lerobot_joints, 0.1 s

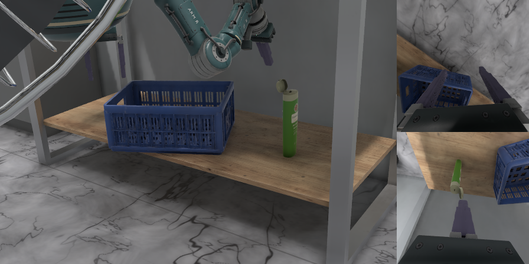R joints -19 20 57 121 30 -88 4, 216 -512 327, 44 -36 -82, 64 77 0, 0. L joints 69 1 -87 100 70 -96 98, 237 -47 323, 0 0 -100, 0 100 0, 80. Torso joints 201. Camera -1145 -139 682, 92 -11 -38, -14 -99 -6
{"right_j1.pos": -18.9, "right_j2.pos": 20.5, "right_j3.pos": 56.8, "right_j4.pos": 121.5, "right_j5.pos": 30.3, "right_j6.pos": -88.5, "right_j7.pos": 4.0, "right_grip.pos": 0, "left_j1.pos": 69.2, "left_j2.pos": 0.6, "left_j3.pos": -87.4, "left_j4.pos": 100.4, "left_j5.pos": 69.9, "left_j6.pos": -95.9, "left_j7.pos": 98.2, "left_grip.pos": 100, "t1.pos": 201.3}

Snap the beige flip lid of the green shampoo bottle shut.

{"right_j1.pos": -17.9, "right_j2.pos": 20.8, "right_j3.pos": 55.1, "right_j4.pos": 119.2, "right_j5.pos": 29.1, "right_j6.pos": -86.8, "right_j7.pos": 3.9, "right_grip.pos": 0, "left_j1.pos": 69.3, "left_j2.pos": 0.6, "left_j3.pos": -87.3, "left_j4.pos": 100.3, "left_j5.pos": 69.9, "left_j6.pos": -95.9, "left_j7.pos": 98.1, "left_grip.pos": 100, "t1.pos": 201.3}
